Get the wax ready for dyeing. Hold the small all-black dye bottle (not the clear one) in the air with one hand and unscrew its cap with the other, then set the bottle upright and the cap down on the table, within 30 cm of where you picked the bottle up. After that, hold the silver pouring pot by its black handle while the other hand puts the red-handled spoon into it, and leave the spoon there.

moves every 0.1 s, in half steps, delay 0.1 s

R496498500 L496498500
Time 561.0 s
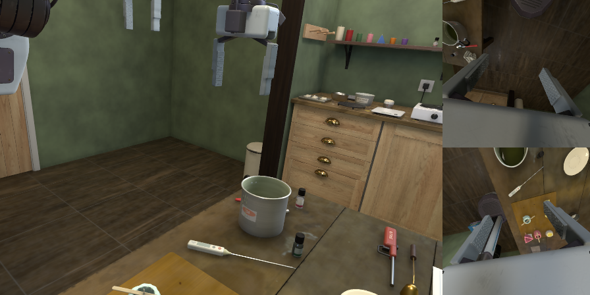C520 R513523400500600500579500438104e477435351 L447498472500600500421500562104e376416462

R496502500 L496502500
R496512500e502514504 L496512500e506516500
R496526500e502530504 L496526500e506532500
R496538500e502542504 L496540500e506546500
R498548500e504550502 L498550500e506550500
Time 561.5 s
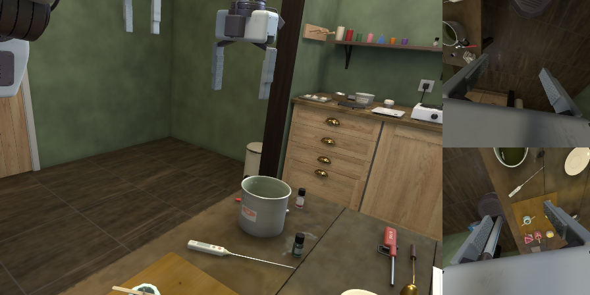C520 R513526400500600500579500438104e478438351 L446501472500600500421500562104e376419462

R498556500e508554502 L496558500e508552502
R496554498e506552502 L496554500e506550502
R496546500e504546502 L496546498e506548502
R496538500e502544504 L496538500e504546500
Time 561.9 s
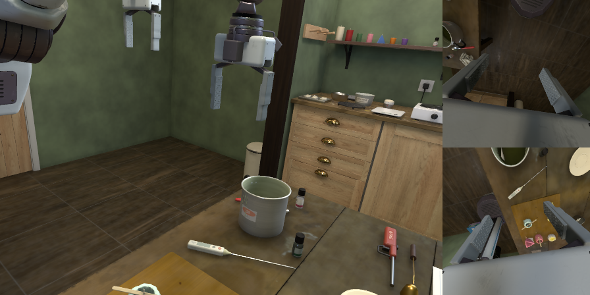C520 R513536400500600500579500438104e478448351 L447512473500600500421500562104e376428462

R496538500e502544504 L496540500e504546498
R496540500e502544504 L496542500e504548498
R498542500e502546504 L496544500e506550500
R498544500e502548504 L496544500e506550500
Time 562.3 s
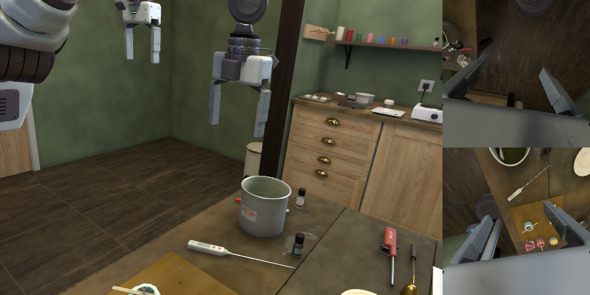C520 R513546400500600500579500438104e478459351 L446521472500600500421500562104e376439462

R498544498e502546502 L498544500e504548500
R496542498e502544502 L496542500e504546498
R496540500e502544502 L496542498e504546500
R496538500e502544504 L496538498e504546498
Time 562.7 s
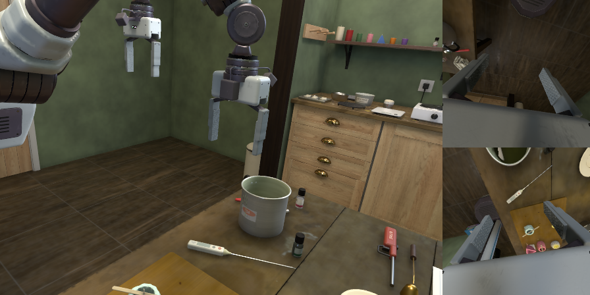C520 R513555400500600500579500438104e478467351 L447530473500600500421500562104e376448462

R496530500e498540506 L496532500e502546496
R498518500e498526506 L496518500e502532496
L496506500
R496498500
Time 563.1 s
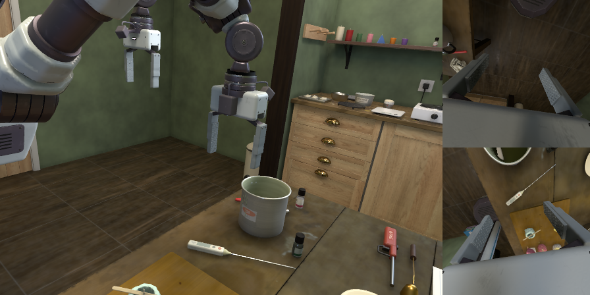C520 R513560400500600500579500438104e477473351 L446536472499600500421500562104e376454462

hold
L498500500
hold
R498500500502500498460 L498500498
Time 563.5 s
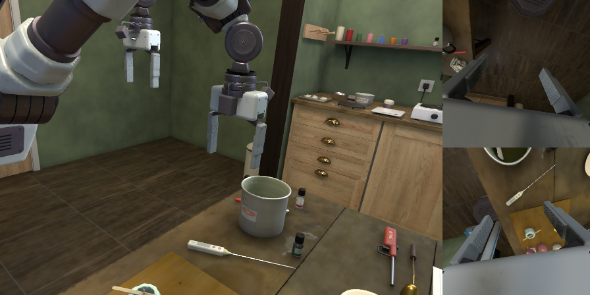C520 R513560400500600500579500438104e477473352 L446535472500600500421500562104e376454462

R508508500510504495460 L502508492496494496500
R522518501523510491460 L509518480492488492460
R540530504539518488460 L522530467485478485460
R552538507551524483460e506610386 L532542456481470481460
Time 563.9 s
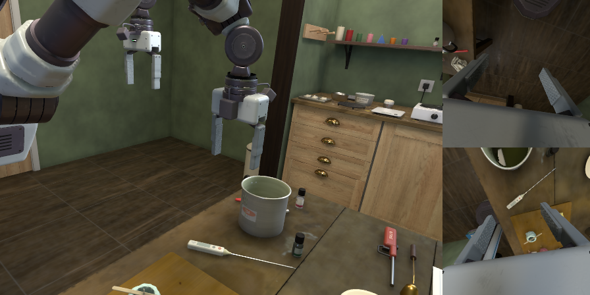C520 R515562401503600507577502436087e478476346 L448537471502600497419503558103e376454464

R556542509555524483460e492610389 L537546452475466481460
R552538509553522485468e479590409 L535548450473466483462
R548532509551520489500 L535546452471466482500
R544528508549518489500 L535546452471466482500
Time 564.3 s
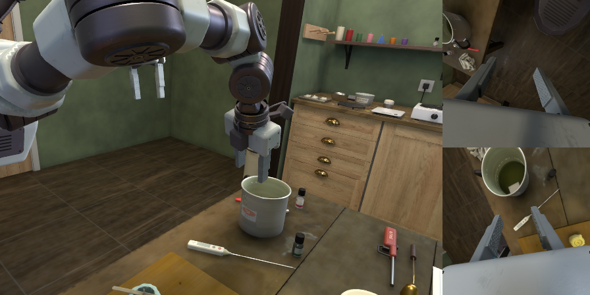C520 R526570402516591539567519429051e477496325 L455546462516598485410521538070e376459477

R548530507553518491500 L539548448467464482500
R554532503558520493500 L543554442463462482500
R558534499558520493500 L550558437457460482500
R560540495542516498500 L556566429449456483500
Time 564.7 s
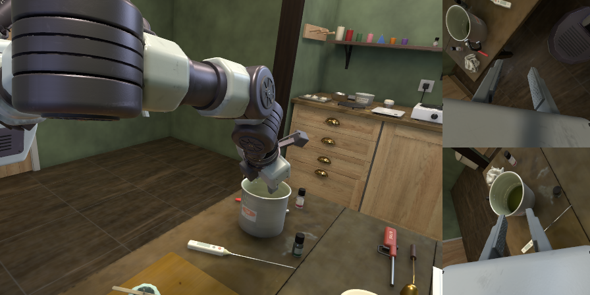C520 R537577404528567569559545433037e471511314 L464558450535588468408538504050e381473493

R558546493518514507500 L560572423441454485500
R548548493487508515500 L554566427441458487500e549628553
R534544492463504518500 L547556438447466489500e542622538
R523534489451502519500 L539546446452472491500e537620528
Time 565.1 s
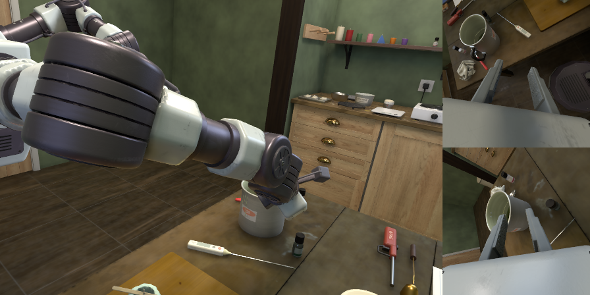C520 R548587403529565571551552431037e479518319 L476571436554569451416539463050e390496504

R513522489457500516500 L526536459462480494500e527598517
R507514490469500512500 L516524471474488497500e518568509
R502510492479500509500 L511516481484494497500
R500508492482500507500 L509512482486494497500
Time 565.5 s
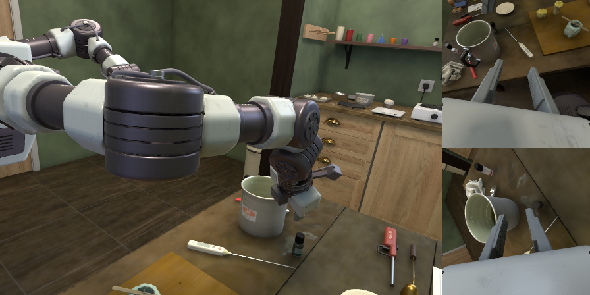C520 R552591402522582552546538420037e487525328 L482577429562555444422531445050e394511507

R502508492482500505500 L509514484486494497500
R502508496482500505500 L509512484484494499500
R502510496484500507500 L509514484484494499500
R502510496484500507500e529524552 L509512484486494497500
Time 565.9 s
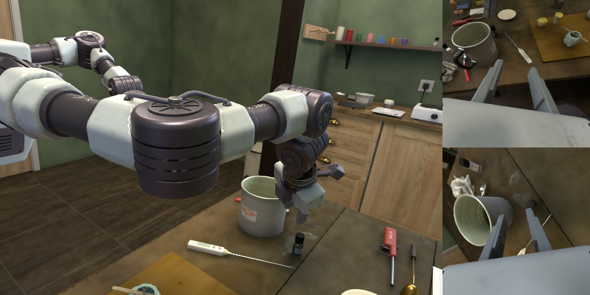C520 R553593401519588543545532417037e491531333 L484580426564549441425527440050e395517507

R500510496484500507500 L509512486486494497500
R500506498482500507500e527500554 L509512484486494499500
R500508498482500507500 L509514484484494499500
R506504494480500507500 L511512483482496499500
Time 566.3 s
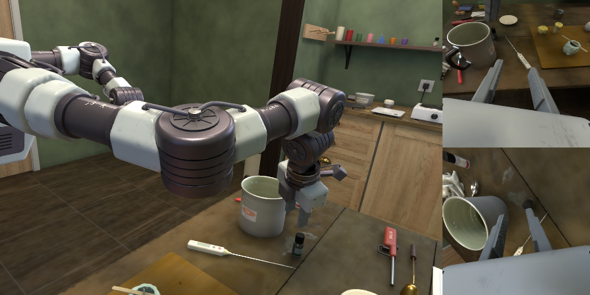C520 R553596400514593534544525414037e496534342 L486583423567543440427521434050e396526507

R506506492479500509500e523448559 L511514483482496499500e506534496
R506506492477500509500e520448565 L511516481482494499500e507554488
R506506492478500507500e520456573 L511516481482494499500e505564488
R504508492478500507500e518468579 L511516481480494499500e503568486
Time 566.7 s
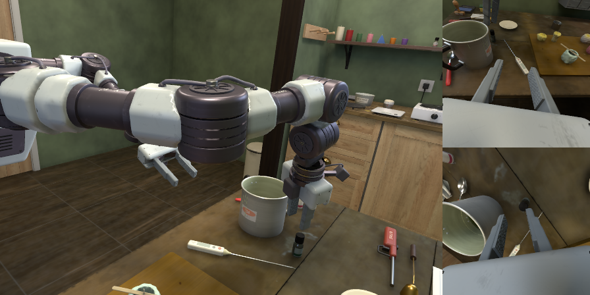C520 R555598400508597521543516411037e500525352 L489586420569536437430513430050e397535506

R504506492477500509500e517474585 L511514483480496497500e505556484
R504506492477500509500e515478595 L511514481480496499500e505554482
R504506492480498507500e511486595 L511514483482496499500
R502502496486498503500
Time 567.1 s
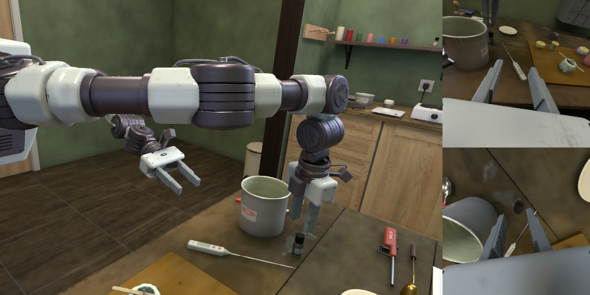C520 R557599398502600506542505410037e503519367 L492589416571527435432504427050e398546503

L500502496
hold
hold
R496498500
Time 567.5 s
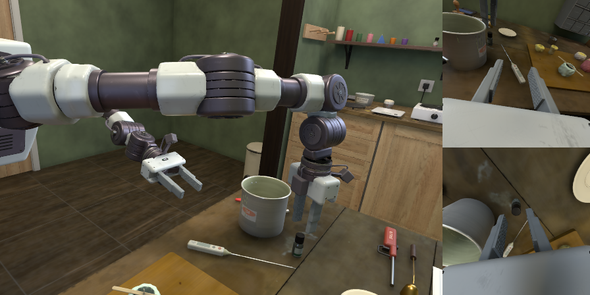C520 R557600397500600500543500410037e504518374 L493590415572523435433501426050e398550502

hold
hold
L496496500
L494496500
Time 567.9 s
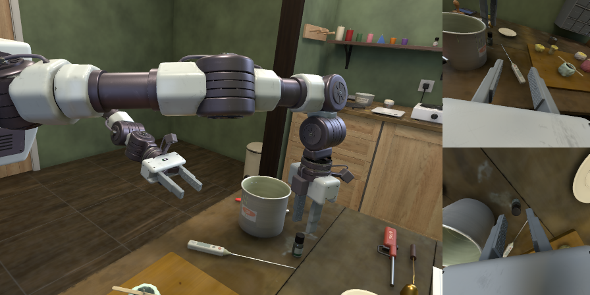C520 R558600398500600500543500410037e504518374 L493591415572523435433500426050e398550502

L496496500498500500500
L496498500
hold
hold
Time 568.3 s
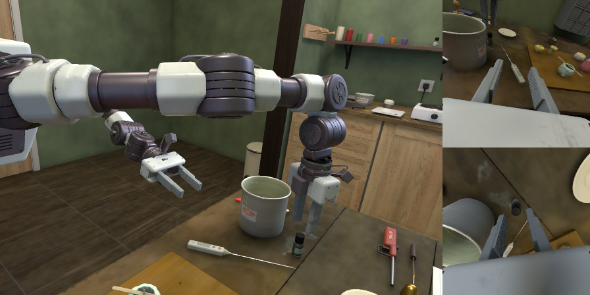C520 R558600398500600500543500410037e504518374 L493590415572523435433500426050e398550502

R494506500
R494518500500502500500e501508510
R494532500e502512508
R494540500 L498498500
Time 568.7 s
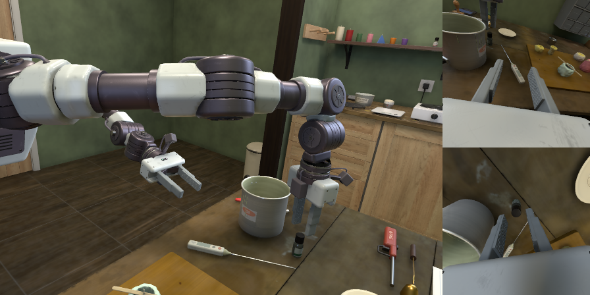C520 R557603398500600500543500410037e504519374 L492590415572523435433500426050e397550502

R494538498
R494526498502500500500
R496512498
R496502500
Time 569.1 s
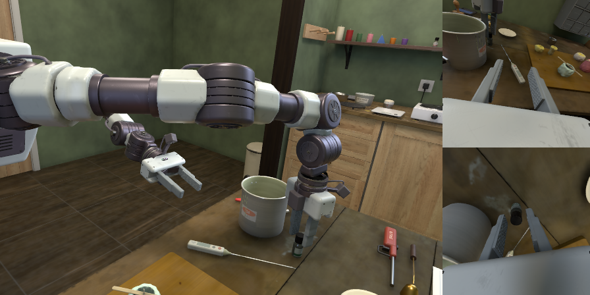C520 R557610397500600500542500409037e504522373 L493590415572523435433500426050e397550502

hold
R496498500500500500463
hold
hold
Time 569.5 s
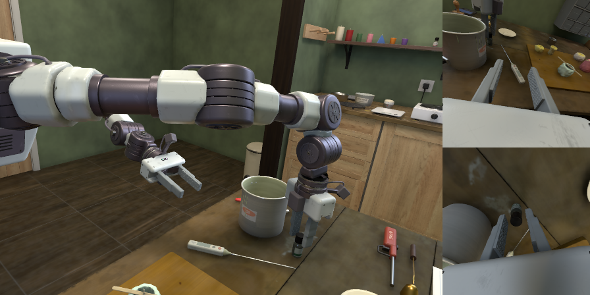C520 R557610398500600500542501409032e504522374 L492590415572523435433500426050e397550502

hold
hold
hold
hold
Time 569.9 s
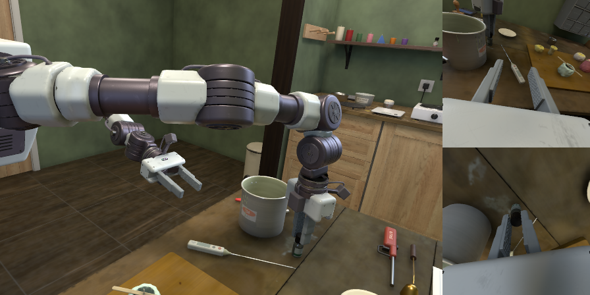C520 R557610398500600500542501409019e504523374 L492590415572523435433500426050e397550502

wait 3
R492496500
R490494499
hold
hold
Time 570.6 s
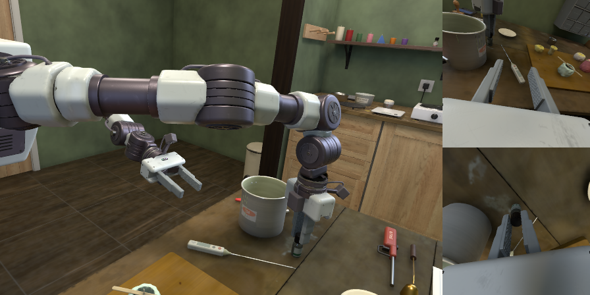C520 R557610398500600500542500409019e504522373 L492590415572523435433500426050e397550502

hold
R496484500
R494470500
R488450501
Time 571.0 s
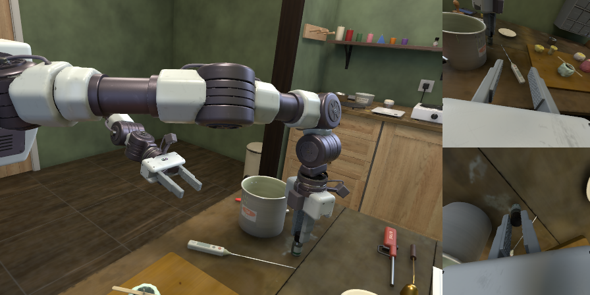C520 R557608398500600500542501409019e504522373 L493590415572523435433500426050e397550502

R476438503e495466488
R448442507e490462459
R417456512e485466439
R395468516e483476435
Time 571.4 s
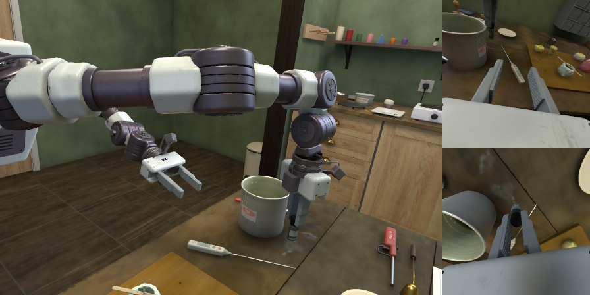C520 R548597399500600500542500409019e501514363 L492590415572523435433500426050e397550502

R385474520e481478441
R379476521e482476455
R377476521500500502500e484474467
R379476521e487478479
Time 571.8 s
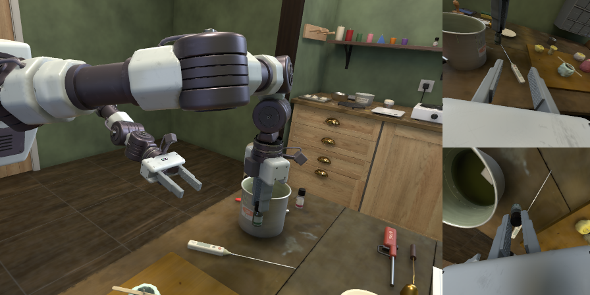C520 R529593403501600500542500409019e498511354 L492590415572523435433500426050e397550502

R381478520e491480487
R391480518e494482498
R405482515e496482504
R431486512500500502500e499490510
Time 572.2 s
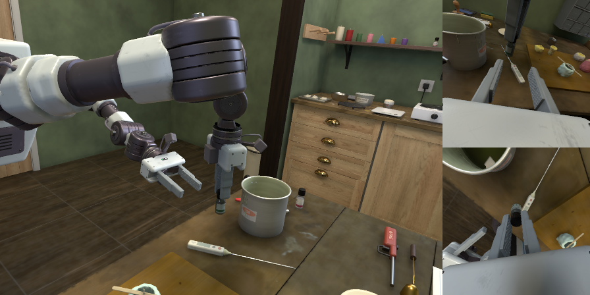C520 R507589407501600500543500409019e496507350 L492590415572523435433500426050e398550502

R456490508e500492508
R476494503
hold
hold
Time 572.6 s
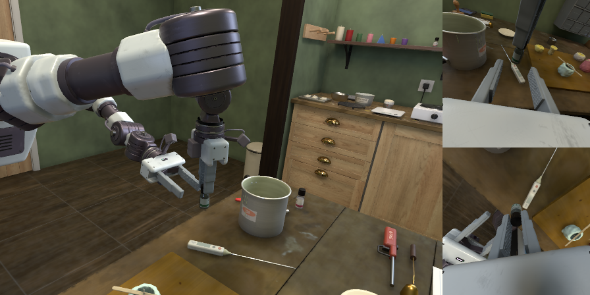C520 R500587408500600500543500409019e496505350 L492590415572523435433500426050e398551502

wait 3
R498498502
hold
R498498502
hold
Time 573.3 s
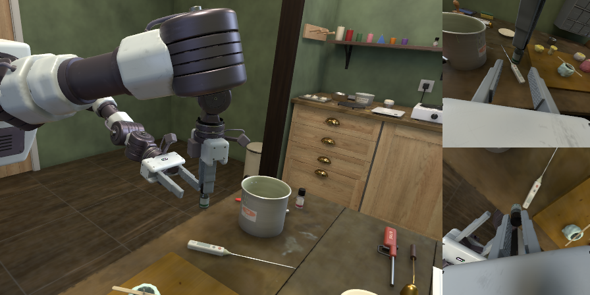C520 R500587408500600500543500409019e496505351 L492590415572523435433500426050e398551502

R498498500
hold
L498498498
L504498492
L513500485
L527500473
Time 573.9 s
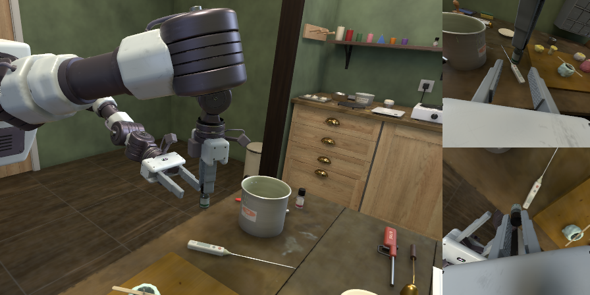C520 R500587408500600500542500409019e496505351 L493590414572523435433500426050e399551501

L540502462
L542502460
L536502466
L525502475502498500500
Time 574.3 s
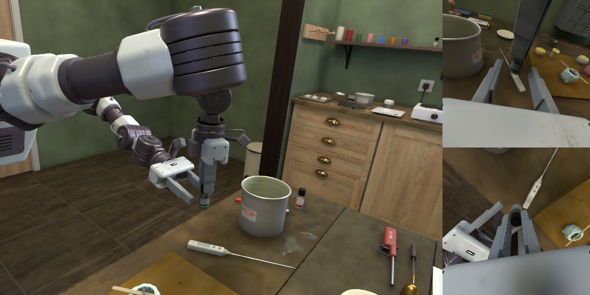C520 R500588408500600500542500409019e496505351 L500591408572523434433500426050e403552494

L515500485
L504500492
L500498498
hold
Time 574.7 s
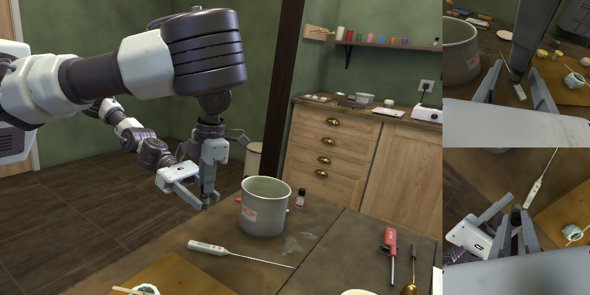C520 R500587408500600500543500409019e496505351 L504592404572523435433500426050e406553489

L498498500500500498460
L496498500500500498460
L496498500500500500460
L496498500500500500460
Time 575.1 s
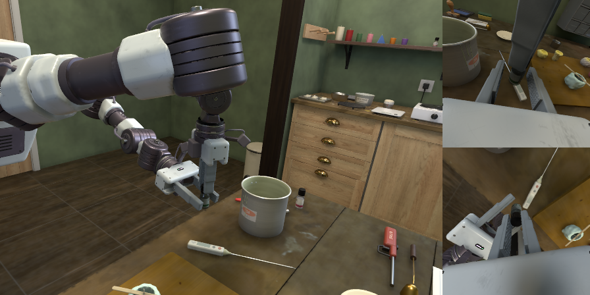C520 R500588408500600500543500409019e496505351 L504592404573523435433500426040e406553489

L498498500500500500464
hold
hold
hold
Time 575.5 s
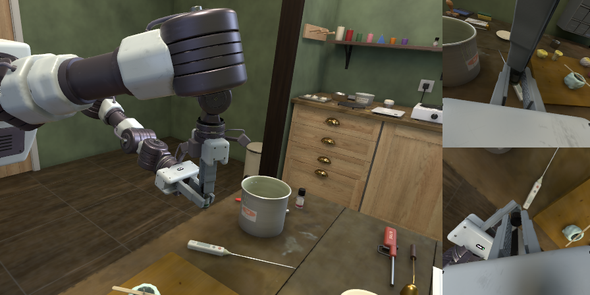C520 R500588408500600500542500409019e496505351 L504592404572523435433500426022e406553489

hold
hold
R496498498498470500500
R496498498498436500500
R496498498498406500500
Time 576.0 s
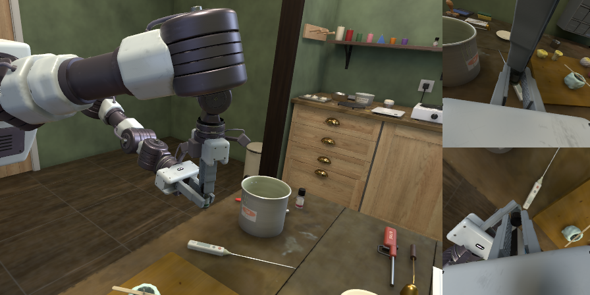C520 R500588408500600500553500415019e496505351 L504592404573523435433500425022e406553489

R496498498500390500500e500498504
R496498498498380500500
R496496498498376500500
R496496498498376500500e500496504
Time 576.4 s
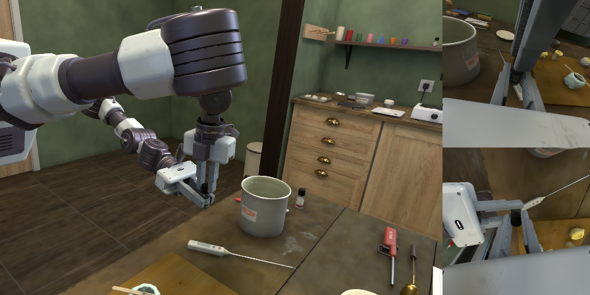C520 R500587408500600500593500463019e496505351 L505592404572523435433500426022e406553489

R498498498498376500500
R498498496498376500500
R498498496498378500500e500494502
R498498496500378500500
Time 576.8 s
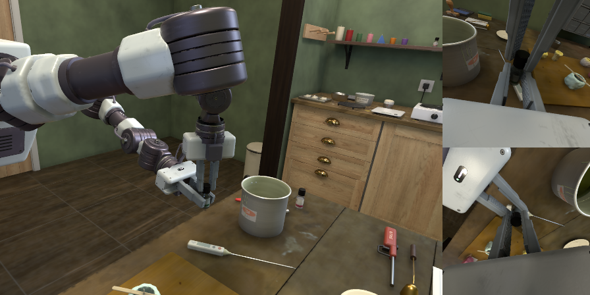C520 R500587409500600500589500545019e496505351 L505592404572523435433500426022e407553489

R498496498498378498500
R498496498498376498500e500494504
R498498498498378500500
R498498498498378500500
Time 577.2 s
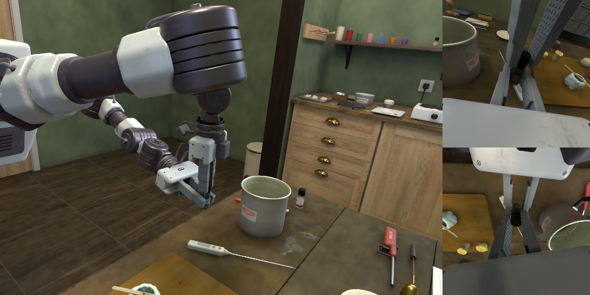C520 R500587408500600500516500599019e495504351 L505592404573523435433500425022e407553489

R498498498498378500500e502498504
R500496498500376498500
R498496498500376498500e498492504
R498498498498376498500
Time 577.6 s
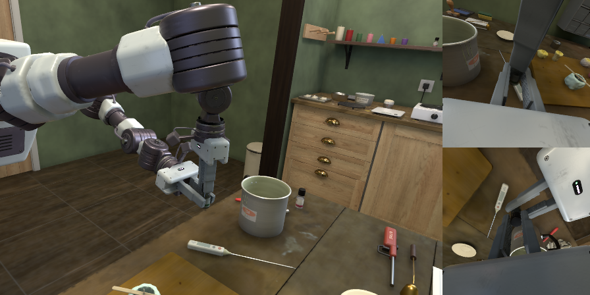C520 R500587408500600500447500585019e495504351 L505592404573523435433500425022e406553489

R498498500498382500500
R498498500498398500500
R498498500500422500511
R498498500500454498500e500496504
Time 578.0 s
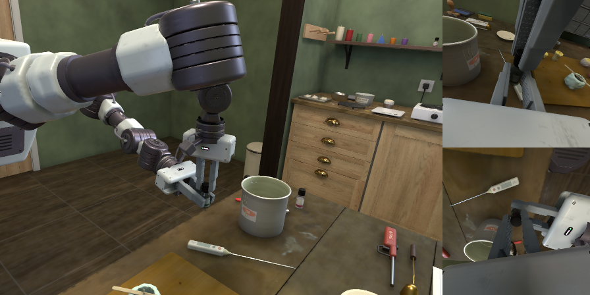C520 R500587408500600500403500523019e495503351 L505592404573523435433500425022e406553489

hold
hold
R496496500500504500500
R498498500500530500500
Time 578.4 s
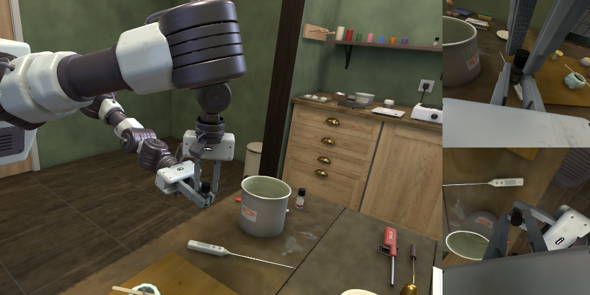C520 R500587408501600500400501502030e495503351 L504592404572523435433500426022e406553489

R498498500500560500500
R498498498500592500500e500500502
R496498498500610500500
R496498500500620500500
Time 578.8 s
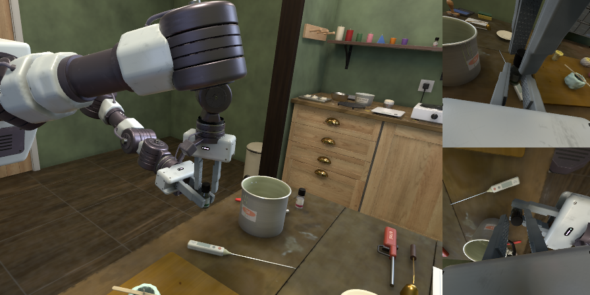C520 R500587408500600500407500537030e495503351 L505592404572523435433500426022e406553489

R496498500500622500500e502502502
R498498500500622500500
R496498500500622498500
R496498500500624498500e502502502
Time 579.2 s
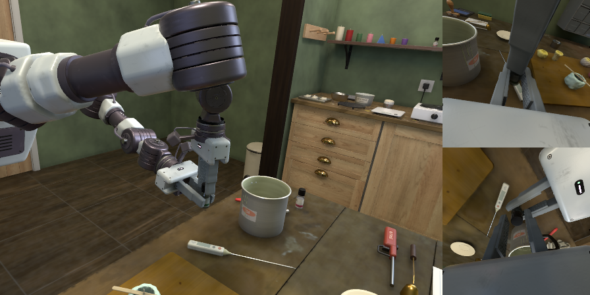C520 R500587408500600500464500593030e495503351 L505592404572523435433500426022e406553489

R496498500500622500500
R498496500502622500500
R498498500500622500500e502502502
R498498500500622500500
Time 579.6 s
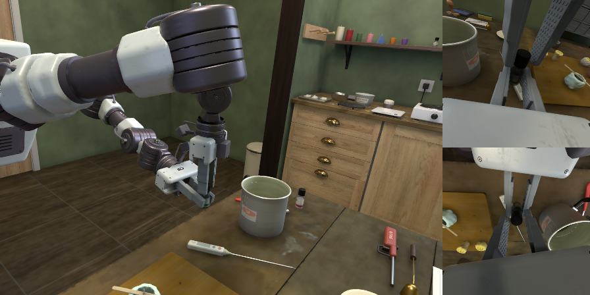C520 R500587408500600500554500584030e496504351 L504592404573523435433500426022e406553489

R496498500500622500500e500496504
R496498500500622500500
R496498498500622500500
R498498500500622498500e502502502
